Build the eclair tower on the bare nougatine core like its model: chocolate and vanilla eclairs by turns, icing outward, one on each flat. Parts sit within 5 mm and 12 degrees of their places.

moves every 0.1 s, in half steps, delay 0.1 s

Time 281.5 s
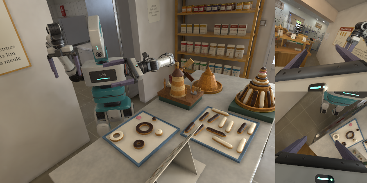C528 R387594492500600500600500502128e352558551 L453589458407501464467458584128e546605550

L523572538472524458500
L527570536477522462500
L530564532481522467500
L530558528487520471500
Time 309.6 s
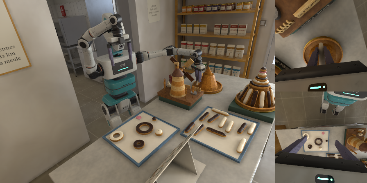C528 R466594529500600500582500557128e405558559 L625687613512599504465500594024e571624669

L500500500500500500500
hold
L500498500
hold
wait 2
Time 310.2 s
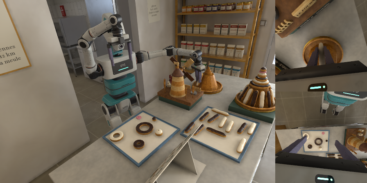C528 R466594529500600500582500557128e405558559 L625686613512599504465500594024e571624669

L504518498492498497500
L507536496487496496500
L506538499
L506530499
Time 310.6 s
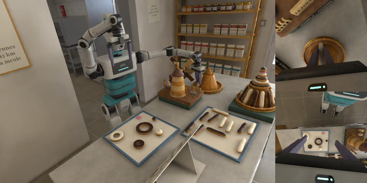C528 R466594529500600500582500557128e405558559 L626692613513599499464506593024e570626672

L504520498
L502512499500500500510
L501506502500500500507
hold
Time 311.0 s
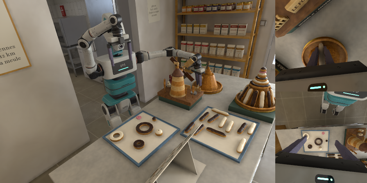C528 R466594529500600500582500557128e405558559 L627695612513599499464506593029e570627672

hold
hold
hold
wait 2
L492486497
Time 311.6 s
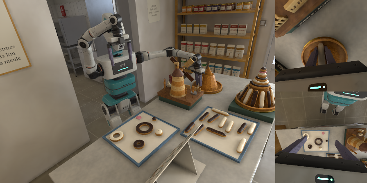C528 R466594529500600500582500557128e405558559 L627695613513599499464506593031e570627672

L481468494
L469448491501496502500
L462432488502490504500
L466414481502474513500
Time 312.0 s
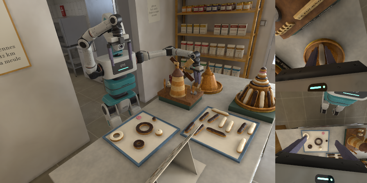C528 R466594529500600500582500557128e405558559 L621685611512599500460505592031e570624673

L473404478501456520500
L478402475496444520500
L484408477490438516500e500460460
L488410477485438514500
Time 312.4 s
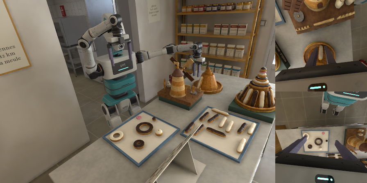C528 R466594528500600500582500557128e405558559 L616664606499600498428500569031e571617663

L490410476484438513500
L492412475483436511500
L495412471483436506500
L498412470482438505500
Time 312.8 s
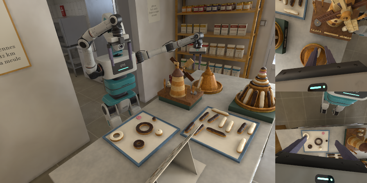C528 R466594529500600500582500557128e405558559 L614644600495599484404500528031e569610659

L499412467481438503500
L498412465482438500500
L498410461483440497500
L496412457483440497500
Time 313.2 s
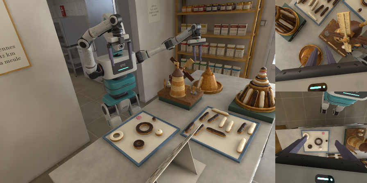C528 R466594529500600500582500557128e405558559 L614625593506595470402500482031e567603657

L494414452484440495500
L486418446487442493500
L479422441489442492500
L474432439490444494500
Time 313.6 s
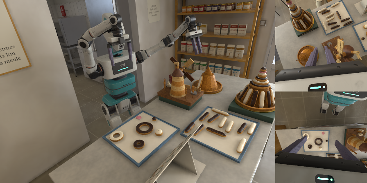C528 R466594529500600500582500557128e405558559 L611607581524591468419501441031e563594650

L473444442492450493500
L476458452495460494500
L479468463496470496500
L488484481497482499500
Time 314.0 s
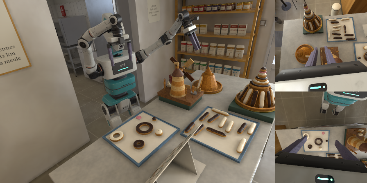C528 R466594528500600500582500557128e405558559 L605597571537589473441500419031e556587640

L495496494
hold
hold
L500500500
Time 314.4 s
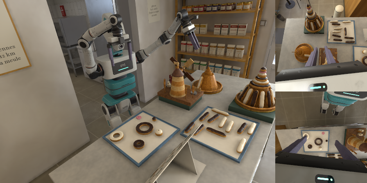C528 R466594529500600500582500557128e405558559 L605596570538589474443500418031e556586639

B501500494
B502500485
B504500474
L498500496 B506500463
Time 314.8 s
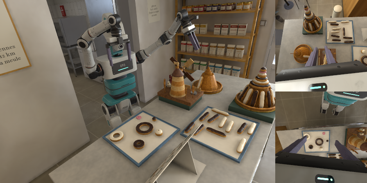C528 R462594527500600500585500553128e402558560 L603596562537589472440500420031e556586633

R497500499 B508500453
L498500496 B509499445
R497500499 B510499438
B511499431
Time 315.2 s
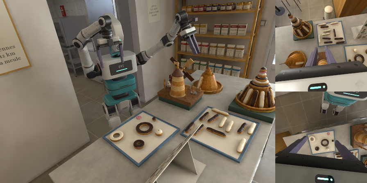C528 R446594521500600500592500539128e392558563 L590596533532589467428500431031e556586610

L499500498 B512499426
B512499423
B512499422
B513499422
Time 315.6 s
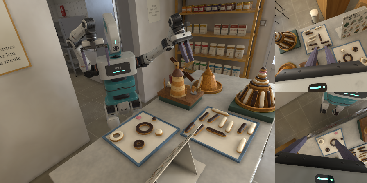C528 R421594517500600500599500516128e379558571 L565596495523589460414500450031e549586578

L500498500 B513500423
B512500426
R500500500 B511499431
B510499437
